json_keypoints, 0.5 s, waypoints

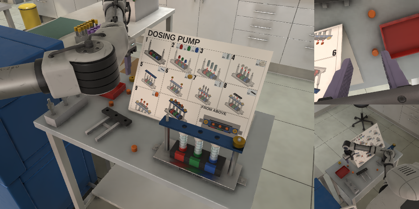R 786 -84 135, -1 -1 -100, 1 100 -1, 45. Base. Camera 167 -597 579, 68 41 -61, 50 -86 -1
{"arm": {"points": [787.3, -82.3, 254.8, 785.4, -116.5, 135.3, 785.8, -51.2, 134.4]}, "base": [0.0, 0.0, 0.000]}

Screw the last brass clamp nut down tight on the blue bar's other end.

{"arm": {"points": [899.9, -27.6, 196.5, 913.7, -58.8, 76.9, 883.7, -0.8, 76.1]}}
